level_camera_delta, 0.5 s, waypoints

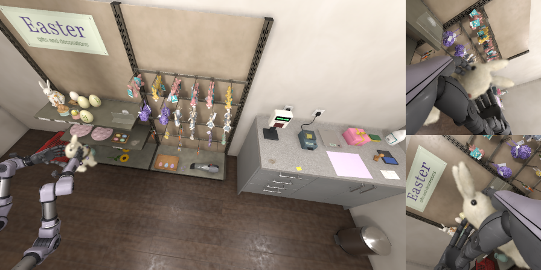R -814 894 472, -87 1 49, 49 19 85, 96, tips 14 -3 125, 30 143 96, 5 154 101, -20 145 98, -44 122 86. L -851 897 478, 97 -9 -24, -25 -23 -94, 96, tips 15 12 123, 28 -120 114, 5 -126 123, -15 -94 122, -42 -113 95. Base. Camera 1194, 4 80 60, 100 -5 0

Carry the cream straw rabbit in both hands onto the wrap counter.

R496500500499499501500t500500500i501500501m500499501r501499499l500500500 L503499498501502500500t500500500i500501501m500494492r500500499l500499499 B500500500
